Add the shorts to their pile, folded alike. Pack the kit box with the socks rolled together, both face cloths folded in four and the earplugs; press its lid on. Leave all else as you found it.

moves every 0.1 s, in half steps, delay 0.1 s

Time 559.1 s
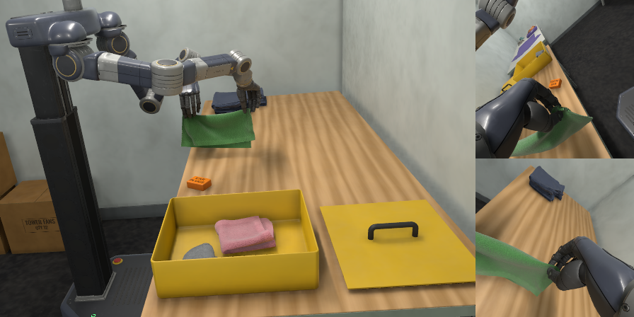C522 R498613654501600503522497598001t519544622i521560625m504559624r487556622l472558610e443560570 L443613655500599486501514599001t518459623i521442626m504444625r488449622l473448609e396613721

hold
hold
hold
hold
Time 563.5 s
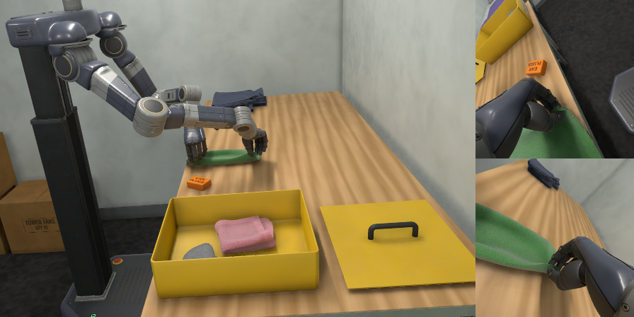C522 R502648629505598519526480594001t519544621i521560625m504559624r487556622l472558610e428586559 L446648629499599516491484598001t518460623i520443626m504445625r488450622l473449609e405613708

L497506490
R498500498
hold
hold
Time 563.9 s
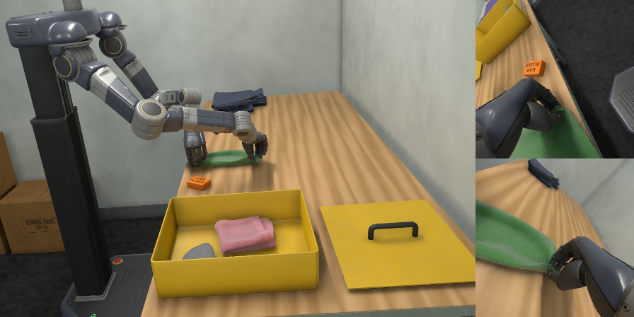C522 R501650626506598520526479594001t519544621i521560625m504559624r487556622l472558610e427587559 L446650627498599517491483598001t518460623i520443626m504445625r488450622l473449609e406613706

R498498500 L498500502
hold
hold
R496498502
hold
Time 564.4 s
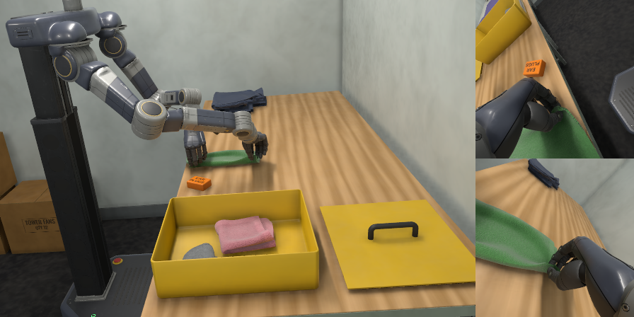C522 R502650626506598520526479594001t519544621i521560625m504559624r487556622l472558610e427587559 L446650627498599517491483598001t518460623i520443626m504445625r488450622l473449609e406613707

hold
R498498500
L498498500
R498498494 L498498492e514492499
R497498486 L497498486
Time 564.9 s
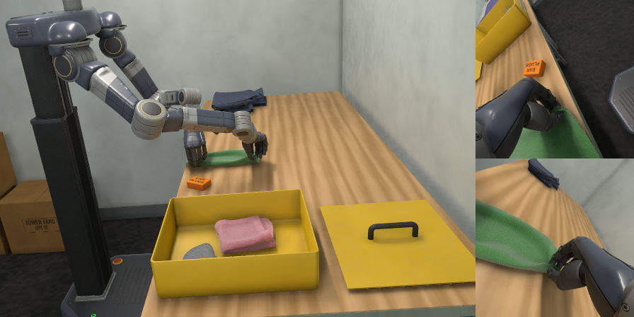C522 R501650626506598520526479594001t519544621i521560625m504559624r487556622l472558610e427587559 L446650627498599517491483598001t518460623i520443626m504445625r488450622l473449609e406613707

R497498482 L499500484
R497498482 L499500482
R497498482 L497498482
R497498482 L497498482
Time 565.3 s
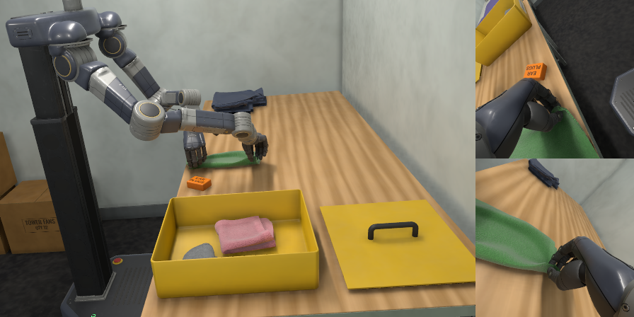C522 R501650622506598520526479594001t519544621i521560625m504559624r487556622l472558610e426587557 L446650623498599517491483598001t518460623i520443626m504445625r488450622l473449609e409611705

R497498482e502494494 L499500484
R497500484 L499500484
R499498488 L497498490t499488496i500510497m501504498r500498500l500498500
R500498494498500502500i499489497 L498498494t498499499i500502498m500499499r499493500l499494500
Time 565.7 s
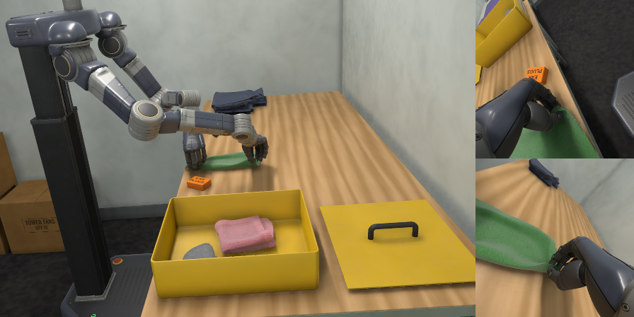C522 R501650619506598520526479594001t519544621i521560625m504559624r487556622l472558610e425587555 L446650619498599517491483598001t518460623i520443626m504445625r488450622l473448609e411610703

R500496496t498505498i499492497m501498499r500501500l500501500 L498498496498500500500t497506501i500497500m500495500r500490500l500491500
R498498496498500500500t497494501i500499499m501502500r500506500l500506500 Lt497507501r500492500
R498498496498500500500t497486503i500504500m500505501r500509500l500509500 L496498498498500500500t498511501i501494500m500492500r500492500l501492500
R500498496498500500500t497486503r500507500 L496498496496500498500t499506500i501497500m500496500r500496500l500494500
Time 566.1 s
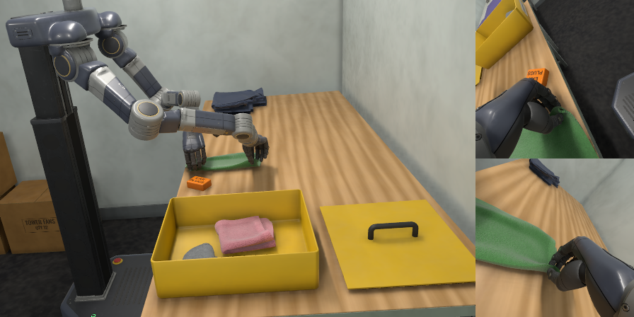C522 R502650617505598519527481594005t517540622i521560625m504561624r487559622l472561610e426586555 L446650618498599516491484598011t515466624i521440626m504440625r488440622l473440609e412610702

R500498496496500500500t498486502i500508501m500507501r500508500l500508500 L498498496t500507500i500494500m500494500r500493500l500492500
R498496498t499494500i500504500m500503500r500503500l500503500 L498498498498498500500t500502500i500497500m500498500r500496500l500495500
R498486502496500500500t500494500i500505500m500505500r500505500l500505500 L498486500494496500500t500505500i500494500m500495500r500494500l500494500
R500474504492502502500t500498500i500502500m500502500r500502500l500502500 L496476504492496498500t500503500i500497500m500497500r500497500l500497500
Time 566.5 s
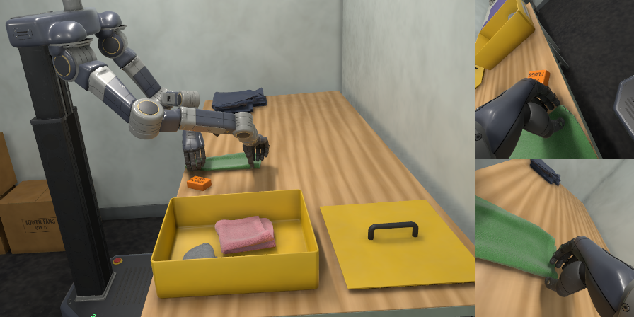C522 R502650616505598517527483595026t515526624i521567625m504567625r487567622l472570610e426585555 L446650617498599514490486599024t515473624i521434626m504434625r488433622l473431609e411610702

R500468506490504503500t500496500i500505500m500505500r500505500l500505500 L496472508492494498500t500505500i500495500m500495500r500495500l500495500
R498470508490504503500t500497500 L496472508492494498500i500497500m500497500r500497500l500497500
R496472508492502502500t500495500i500504500m500505500r500505500l500505500 L496470508490494499500t500505500i500495500m500495500r500495500l500495500
R499472510492502502500t500497500m500503500 L496472508490494499500r500497500
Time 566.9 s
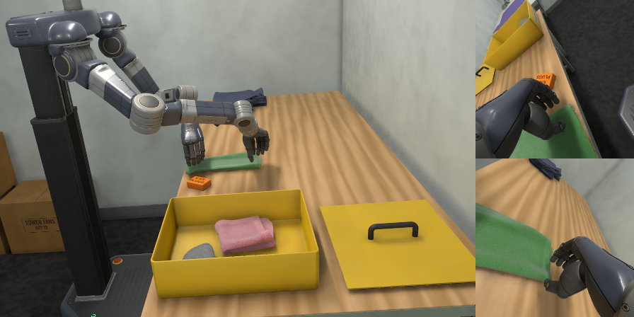C522 R502644617503599510529490595035t515522624i521572625m504572625r487573622l472575610e428581553 L445643618499600507486493599034t515478624i521429626m504429625r487428622l473426609e408612704

R499476516494504502500e516474501 L493478516494492498500
R497482524496506502500t500499500i500501500 L492484527496490500500r500499500
R498486528496506500500i500501500 L490488533496490500500
R498488532496506500500 L490488535496490498500l500499500
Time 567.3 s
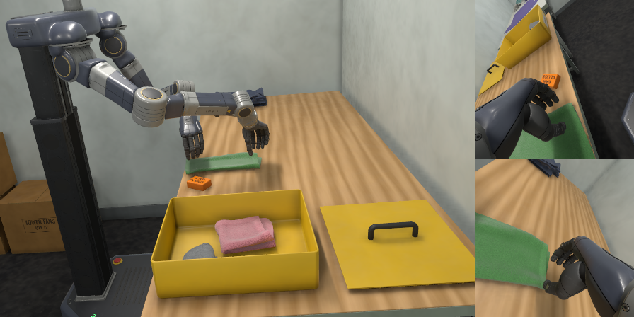C522 R502639621502600505532494594040t515519624i521574625m504575625r487575622l472577610e430576553 L444639622499600502479498598040t514481624i521426626m504425625r487425622l473423609e402614706

R500488534496508502500 L488490537498488498500
R498490536496508502500t500499500i500501500m500501500 L488492539498486500500t501501500i500499500m500499500
R498494536496508500500 L490494541496486498500
R500494536496508500500 L490496543496488498500t500501500
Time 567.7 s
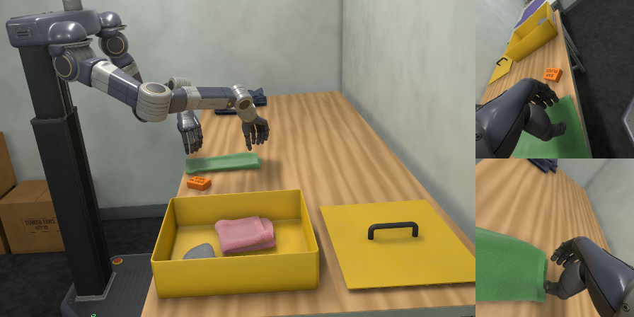C522 R502637628500600502538498593041t515519624i521575625m504575625r487575622l472577610e433574556 L442637630500600499470501595041t515481624i521425626m504425625r487425622l473422609e391618707

R498496536496510502500 L488498541496488498500
R498500536496510502500e515486523 L488500539498486500500
R498504534498510500500e515486523 L490504539498486500500
R500504534498510500500 L492506539498486498500
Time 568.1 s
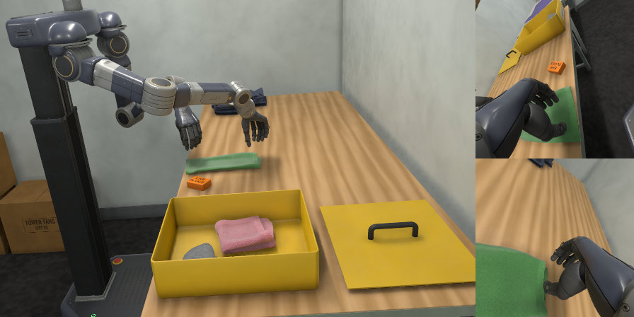C522 R502637636499600499544501590042t514519624i521575625m504575625r487575622l472577610e437571560 L441637639502600496460504592042t515482624i521425626m504425625r487425622l473422609e374622701

R498506532498510500500 L492508537498486498500
R498510530498510500500 L492512535500488498500
R498512528498510500500 L494512532500490500500e459490446
R499512524498508500500 L494512530498490500500e469488456
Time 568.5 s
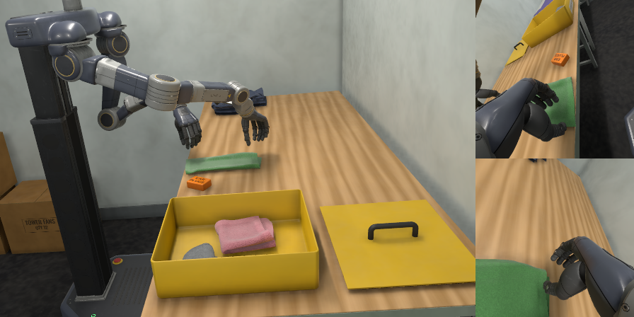C522 R502639643499600498551502586042t514519624i521575625m504575625r487575622l472577610e439570565 L439639647503600495451506587042t515482624i521425626m504425625r487425622l473422609e359620687

R499506514 L495506518
L496502504
R498498500500500500500
hold
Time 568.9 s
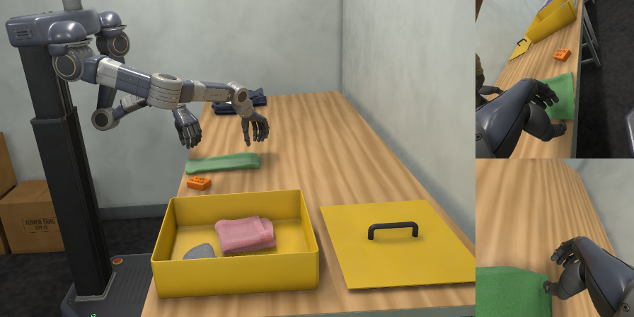C522 R502641646498600497553503584042t515519624i521575625m504575625r487575622l472577610e440569568 L439641650503600494448507585042t515482624i521425626m504425625r487425622l473422609e355619681

L498500500
R498504500498498500500 L498506500500504500500
R498510502498494502500 L500512500500510500500
R500516502498490502500 L502516502502516500500
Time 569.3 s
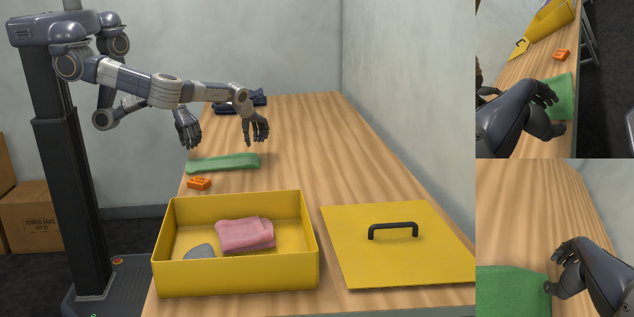C522 R502641645498600496552504585042t515519624i521575625m504575625r487575622l472577610e440570569 L439642650503600494450507586042t515482624i521425626m504425625r487425622l473422609e355619681

R500516502496490500500 L502520502502516500500
R500516502496490500500 L502520500500516500500
R500516502496490502500 L500520500500518500500
R500518502496490502500 L500520500500518500500
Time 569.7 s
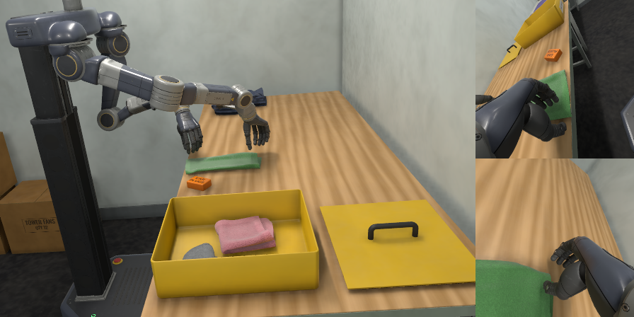C522 R503645646497600494546507589042t514519624i521575625m504575625r487575622l472577610e440572573 L440646650502600494461506592042t515482624i521425626m504425625r487425622l473422609e359620685

R500516502496490502500 L502518500500516500500
R498514500496492500500 L502516502500514500500
R498514502498492500500 L500516502500512500500
R498518500 L498518500500508500500
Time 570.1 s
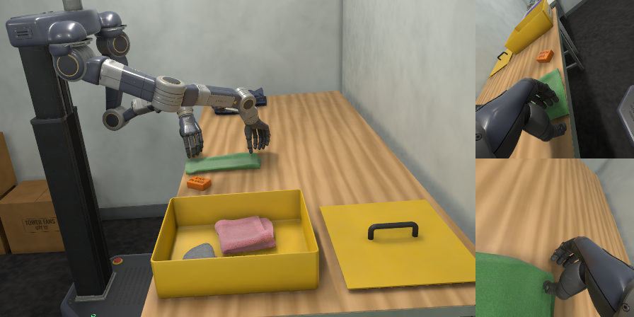C522 R503649646496600491539510591042t515518624i521575625m504575625r487575622l472577610e440574577 L440650650501600494473506596042t515482624i521425626m504425625r487425622l473422609e363621690

R498520500 L498520498
R498518498 L498518498
R498512498 L498512500
R498508500 L498508502
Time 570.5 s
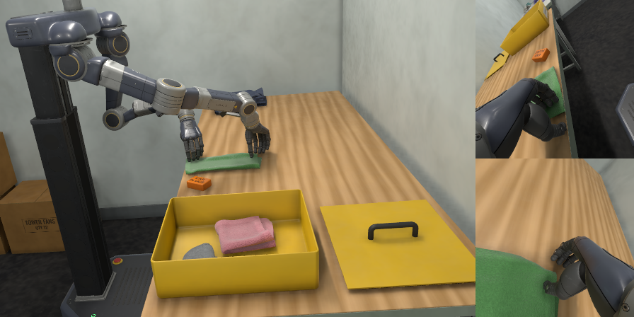C522 R503653646496599491538510592042t515519624i521575625m504575625r487575622l472577610e440576580 L440654650501600494475506597042t515482624i521425626m504425625r487425622l473422609e363621690

R498504500t501501500r500497500l500497500 Lt500499500i500501500r500502500l500502500
R498502498t501506500i500497500m500498500r500495500l500495500 L498506500t500494499i500503499m500501500r500506500l500506500
R498502496498500500500t501512498i500494499m500497499 L500506498t501488498i500506499m500502500r500505500
R496502496t501518497i500491499m500495499r500497500l501497500 L500506496t501483497i500509499m500504500
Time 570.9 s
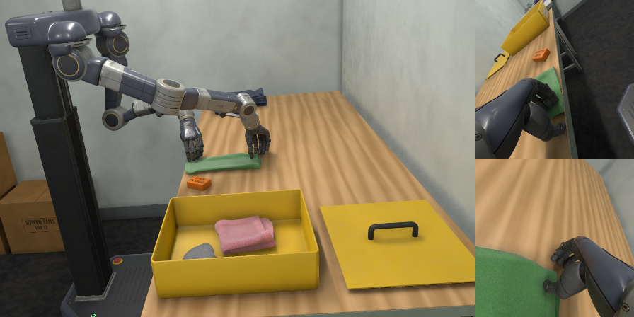C522 R503654646496599491538510592038t515521624i521574625m504574625r487572622l472573610e440577581 L440654649502600494475507597038t515479624i521426625m504426624r487428622l472426609e363621690

R496502498498500502500i500492499m500495499r500497500l501497500 L500506498500500500500r500502500l500502500
R496500498498500502500t501513497i500493499m500495500r500496500l500496500 L498506498t501489498i499509499m500504500r500503500l500503500
R496500498498500500500t501511496i500493498m500494499r500495500l500495500 Lt499509503i500500501m500502502r500501500l500501500
R498500496498500500500t500507498i500495499r500495500l500495500 L498504500t499504502i500501500m500499501r500503500l500503500
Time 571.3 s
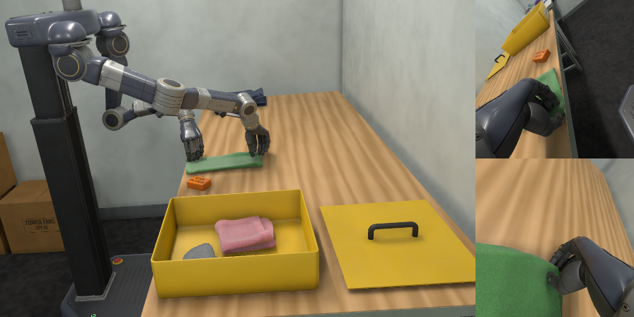C522 R503654645495599489538512592013t516537621i521564624m504568624r487567622l472569610e440576581 L441654648502600493475507597015t516463621i521434625m504431624r487432622l472430609e363621690

R498500496496500500500t500503500m500497500 L500506498500500500500t500495499i500505499m500502500r500504500l500504500
Rt499500501r500497500l500497499 Lt501484495i500508498m500504499
R496500496498500502500t500503500i500497500m500498500 L500504498i500507498
R496500496496500502500i500496500m500497500r500498500l500498500 L498504498500500500500t501491497i500507498m500503500r500502500l500502500
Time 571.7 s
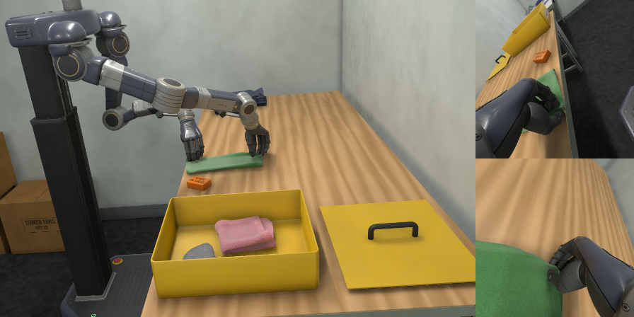C522 R503654644495599487538514591007t517540621i521562624m504564624r487563622l473564609e440576581 L441654648502600492475508597007t516458620i521438624m504434623r487436622l472434609e363621690

R498500496t500505498i499495499m500497499r500498500l500498500 L498504498r500502500
R496500496496500502500t500507498i499493499m500496500r500497500l500497500 L498504498498500500500i500506499l500502500
R496500494496500502500 L500504498t501494498m500502501r500502500l500502500
Rt501508497i500493498m500497500r500498500l500498500 L500504498498500500500i500506499
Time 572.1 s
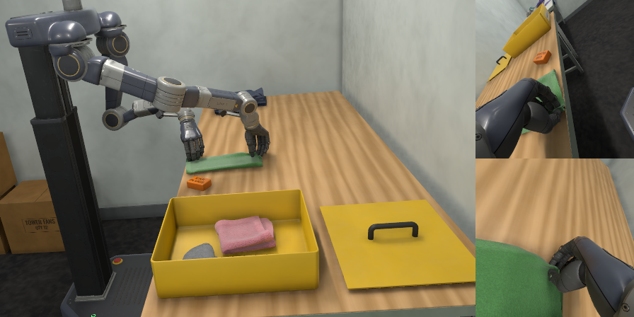C522 R502654644493598484538517591004t516542621i520560624m504561624r487560622l472561609e440575582 L441654647503600491475510596003t516457620i521440624m504437623r488438621l472436609e363621690

R498500494t501510496i500492497m500496499r500497500l500498500 L498504496498500500500t501493498
R498502494l500498500 L498504496498498500500t501492497i499507498m500501500r500501500l500502500
R496502494 L500504496496498500500r500502500
R496502494i500491498 L500504496496500500500i499508498m500501501
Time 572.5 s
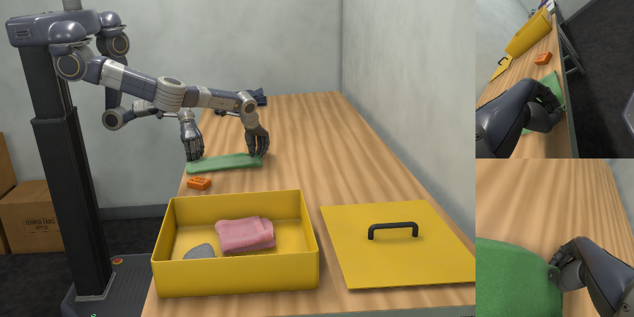C522 R502654643493598484538518591002t516542621i521560624m504559624r487557622l472559609e440575581 L441654647503599489475512596002t516456621i521440624m504439623r488440621l472438609e363621689

R498502496498500500500t501510496e504492504 L498504496496500498500t501492497
R498502496496500500500m501497499l500499500 L498504496t501491497m500500501l500501500
Rt501511496i499491497m501496499r500499500 L498504496498500500500i500508497m500500501r500501500
Li500509497l500502500
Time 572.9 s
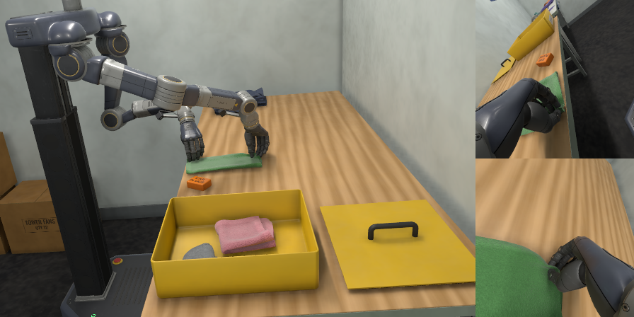C522 R502654642493598482538519591002t516542621i521559625m504559624r487556622l472558609e441574581 L441654646504599486475515596001t516456621i521440625m504441623r488441621l472439609e362621688

Rt501512496l500499500 Lt501490496m500501500r500501500
Rr500499500
Ri500490497
Rt501512495m500496498l500499500
Rm500495498r500499500 L498504500
hold
Lr500501500
hold
Rt500513495
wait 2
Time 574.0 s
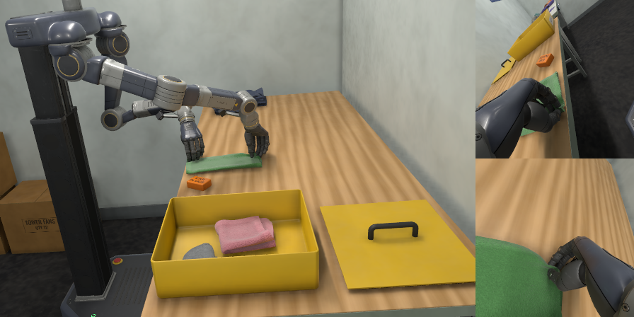C522 R502654642493598482538519591001t517542622i522559625m504558625r487554622l472556609e441574581 L442654646504599485475515596000t516456621i521440625m504441623r488443621l472441609e362621688

R496494496i499489496 L498496496502500502500
R496484494502500500500 L496486494
R496478494504498500500l500499500 L495478490504500502500i499510497
R496474494506498498500 L495474490
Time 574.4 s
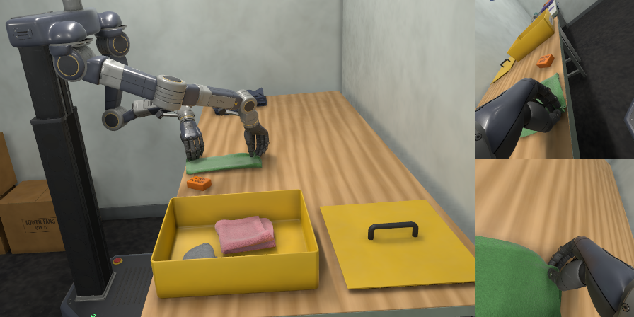C522 R502652641493598483537519591001t517543622i522559625m504558625r487554622l472556609e441573579 L441653645503599486475514596000t516456621i521440625m504441623r488443621l472441609e363621689

R496472492506498498500 L495472490504500500500t501490496
R495470490504498498500 L495472490504500500500m500501500l500501500
R496470492504498498500r500499500 L497472488504500502500t502489496
R495472490506500498500 L497472488
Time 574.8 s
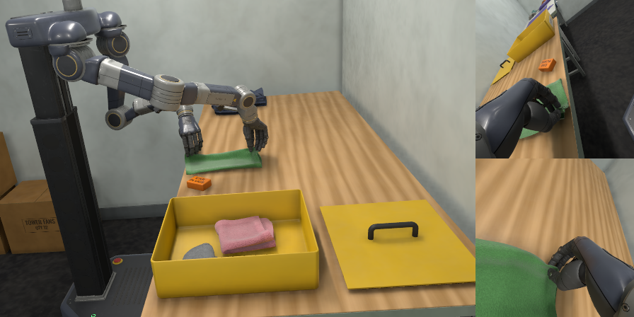C522 R501646640495599486536515592001t517543622i522559625m504558625r487554622l472555609e440572573 L441647643503599489475511596000t515456621i521440625m504441623r488443621l472441609e365621693

R495472488506500498500 L497472486502500500500m500501500r500501500
R495472488506498498500 L497472486504498500500i500511497
R495472488 L497472486
R495472486504500500500 L497474486504500502500t502488495m500502499l501501500e542496536
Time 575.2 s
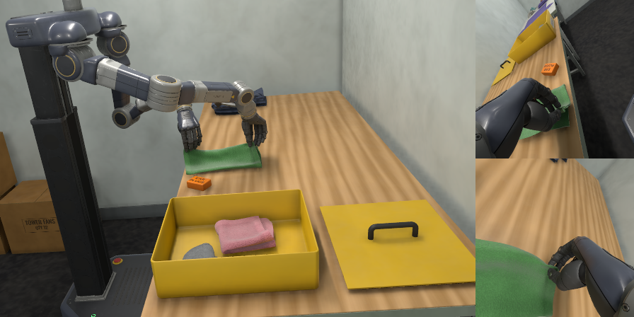C522 R501640637497600491536510593001t517543622i522559625m504558625r487553622l472555609e439571567 L441640640502600492474508596000t516456622i521440625m504442624r488444621l472442609e371622698

R493474486506500500500 L497474486i499511496r500501500e546494535
R493476486506498498500e495490476 L497474486502498500500e544494528
R495476486504498498500 L497476484502498500500m500501500l500501500e541494522
R495476486504500498500 L497478484504500502500e541490518
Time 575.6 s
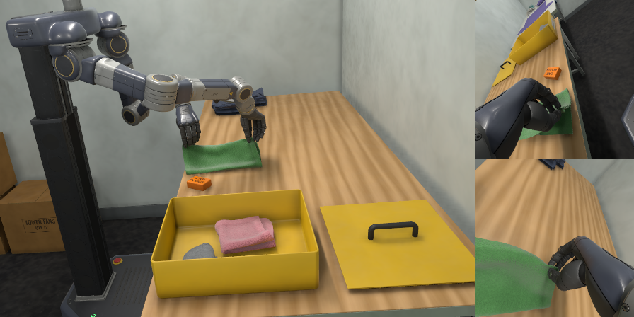C522 R500635634498600494535506593001t517543622i522559625m504558625r487553622l472555609e438569562 L441635636502600494474506596000t516456622i521441625m504443623r488445621l473443609e380621705

R495478488504500500500 L497480486e539490512
R495482488504500500500 L497482488502500500500e533492510
R496490492 L498488494
hold
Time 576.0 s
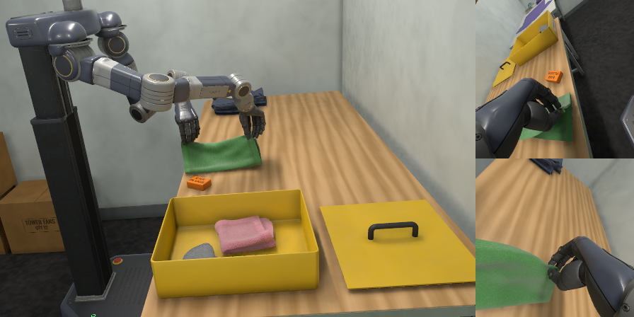C522 R499631632498600497535503594001t517543622i522559625m504558625r487553622l472555609e437567558 L440631633501600497474503596000t516456622i521441625m504443624r488445621l473443609e388619708

R498498500
hold
R498496500 L498498500i499512496
R496488494 L496490494498498500500
R493478488500500498500 L495478488
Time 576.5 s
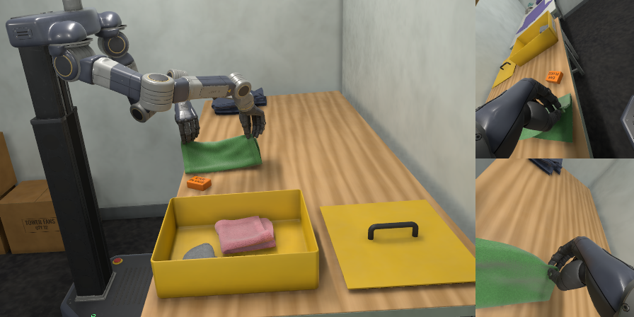C522 R500630632498600497535503594001t517543622i522559625m504558625r487553622l472555609e436567557 L440630633501600497474504596000t516456622i521441625m504443624r488445621l473443609e389619708

R493472486502500498500 L493472484498500498500t502487495m500502500
R493470486 L493472484498500498500
R491468486 L493472484498498498500r500501500
R493468486502500500500 L493468484496498498500t502487494l500501500
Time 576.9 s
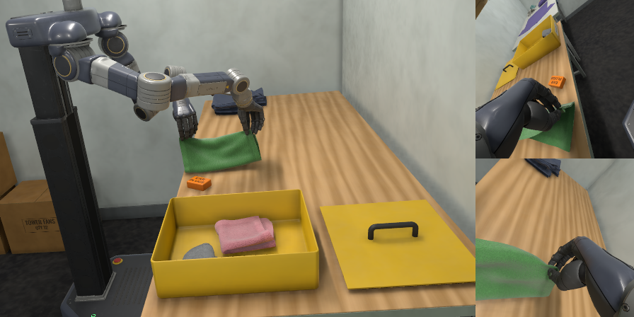C522 R499625629499600498535502594001t517543622i522559625m504558625r487553622l472555609e435565553 L439625630502600495473505596000t515456622i521440626m504443624r488445621l473443609e393617708

R493466486 L493466484496498500500i500513496
R491464486 L493466484496498500500
R491464486502500500500 L491464484496498498500
R491462486e493484484 L491464486t502486494m500502499
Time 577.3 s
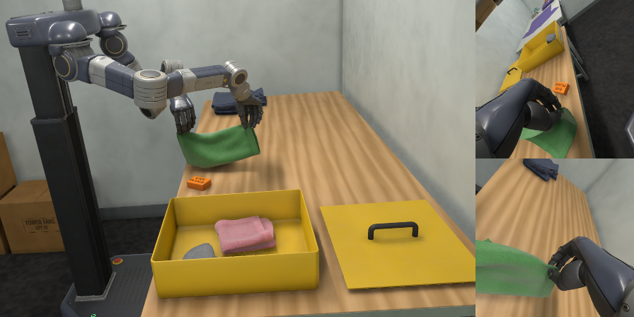C522 R497618626499600499535501594001t517543622i522559625m504558625r487553622l472555609e433563550 L438618626502600492471508595000t516456622i522441626m504443624r488446621l473444609e400615708

R491460486502500498500e495478484 L491464488496498498500r500501500
R489462489e493480484 L491462488
R491462488502500500500e493482486 L491460488496498498500
R491460490e493486488 L491460490494498498500
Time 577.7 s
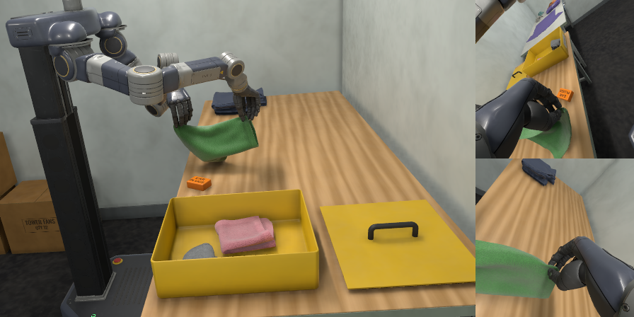C522 R496610622500600500535500594001t517543622i522559625m504558625r487553622l472555609e432559545 L437610623503599490470511595000t516456622i522441626m504444624r488447621l473444609e406612707

R491460490502500500500e493486488 L492462492494500498500
R489460491504500498500 L491462490494500498500
R489460491 L489460491494498498500
R489460491502500500500 L490460493496498498500
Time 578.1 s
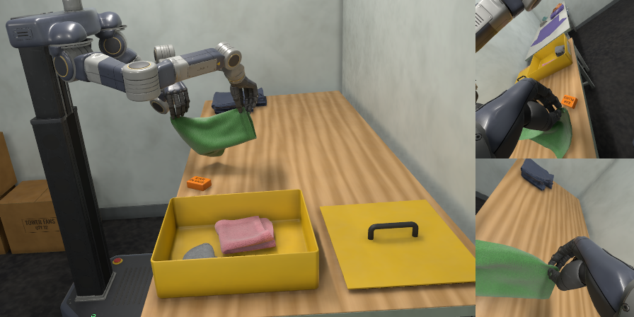C522 R494601620501600502535497594001t517543622i522559625m504558625r487553622l472555609e430555542 L436602621505599485470515594000t516456622i522441626m504444624r488447621l473444609e412609705

R490462493502498500500 L490462495496498498500
R492464492502500500500 L490464495496498498500
R492462494502500500500 L492464494494500498500
R490464497502500500500e496484494 L492464496494500498500
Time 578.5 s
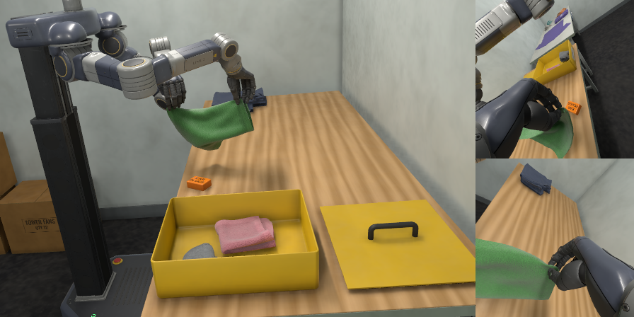C522 R493593618501600504535496594001t517543622i522559625m504558625r487553622l472555609e428553540 L434593619506598482468519593000t516456622i522441626m504444624r488447621l473444609e418606703

R490466497502500498500e496484494 L490466497
R492468496502500498500e496486494 L490468499496498498500e526480494
R492470496e498488496 L490470499e526484494
R492472498502500500500e498488496 L492472498496500498500
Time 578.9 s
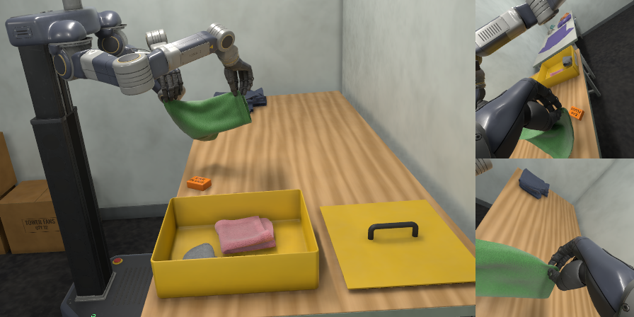C522 R491586617502600506535494593001t517543622i522559625m504558625r487553622l472555609e427549538 L432586618507597479468522592000t516456622i522441626m504444624r488447621l473444609e423602701

R494480500e498494498 L496482500
Re500500500
hold
hold
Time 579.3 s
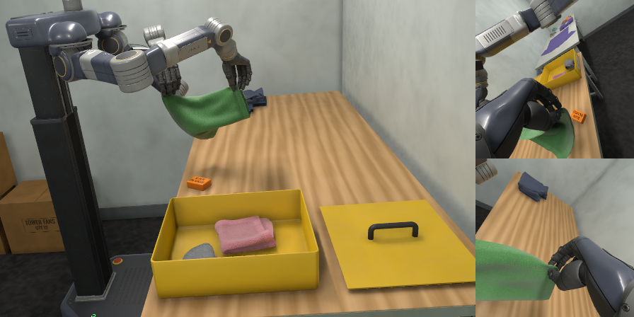C522 R490582617502600507535493593001t517543622i522559625m504558625r487553622l472555609e426547537 L432582617508597477468524592000t516456622i522441626m504444624r488447621l473444609e426599700

hold
hold
hold
R498500502
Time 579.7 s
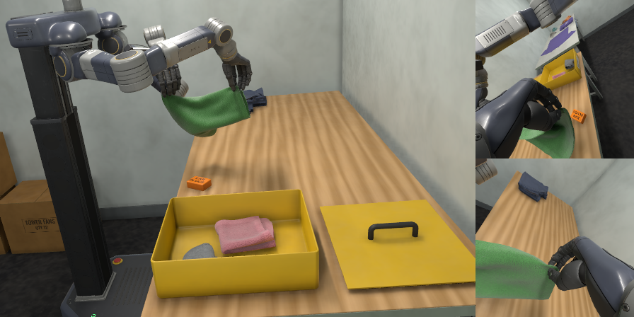C522 R490582617502600507535493593001t517543622i522559625m504558625r487553622l472555609e426547537 L432582617508597477468524592000t516456622i522441626m504444624r488447621l473444609e425600700

hold
hold
R498498502
hold
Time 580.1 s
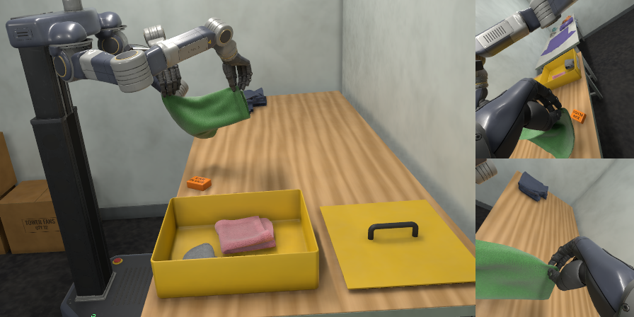C522 R491582617502600506535493593001t517543622i522559625m504558625r487553622l472555609e426548537 L432582617508597477468524592000t516456622i522441626m504444624r488447621l473444609e425600700

hold
hold
hold
hold
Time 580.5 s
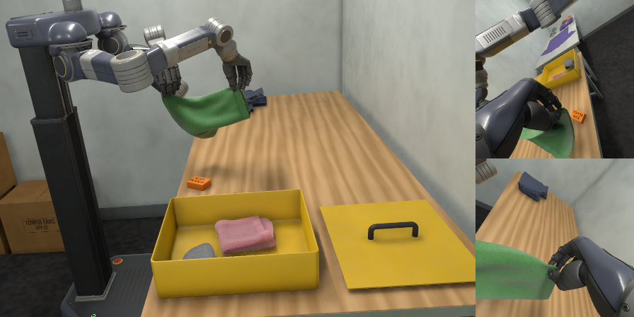C522 R491582617502600507535493593001t517543622i522559625m504558625r487553622l472555609e426547537 L432582617508597477468524592000t516456622i522441626m504444624r488447621l473444609e425600700

hold
hold
hold
hold
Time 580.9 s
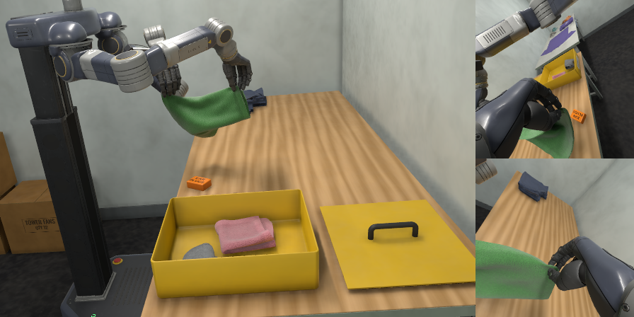C522 R491582617502600507535493593001t517543622i522559625m504558625r487553622l472555609e426547537 L432582617508597477468524592000t516456622i522441626m504444624r488447621l473444609e425600700

R496510502 L496510500502500500500
R496520502 L496520500
R498526502498500500500 L498526502502500502500
R500528502 L498528502504500502500
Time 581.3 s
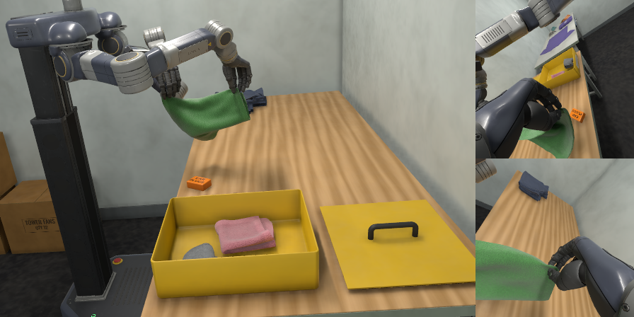C522 R490584617502600507535493593001t517543622i522559625m504558625r487553622l472555609e426549537 L432584617508597478468523592000t516456622i522441626m504444624r488447621l473444609e424601701

R498532502498500500500 L498532500504502502500
R496532502 L498532500504502502500
R498530502498500500500e502512504 L498530502
R498530502e502508504 L498530502504500500500
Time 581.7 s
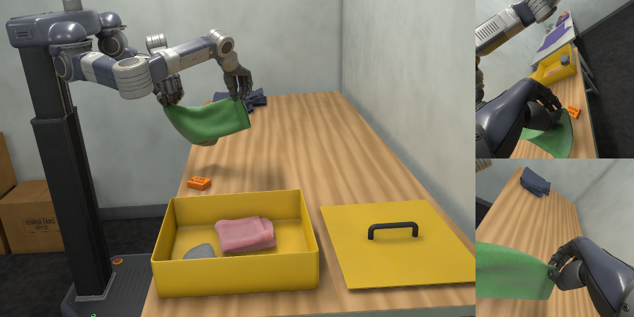C522 R491591617502600505535495593001t517543622i522559625m504558625r487553622l472555609e426553538 L432591617506598481469520593000t516456622i522441626m504444624r488447621l473444609e420605702

R498528502498500500500 L498528500
R498522500498500500500 L498524500502500500500
R496512500 L496514502
R496504502
